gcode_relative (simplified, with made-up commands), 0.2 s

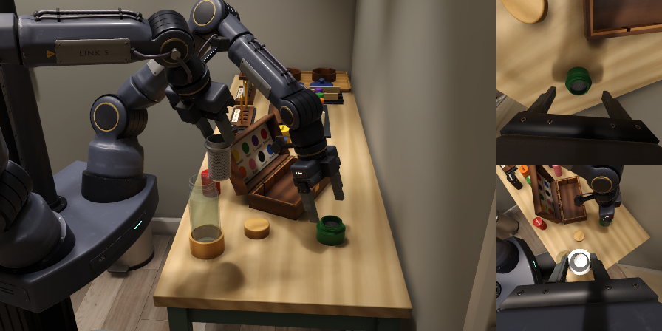R 428 6 289, 11 45 -89, 97 -24 0, 41. L 604 164 80, 29 -2 -96, 32 94 8, 90. Base. Camera 813 -776 672, -34 82 -46, 93 37 -2

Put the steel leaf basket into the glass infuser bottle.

T1 G91 G1 X-30.3 Y11.8 Z-2.4 A0.0 B0.0 C0.0 S32.0
T2 G91 G1 X7.8 Y-0.9 Z-4.7 A0.5 B9.4 C0.1 S89.8
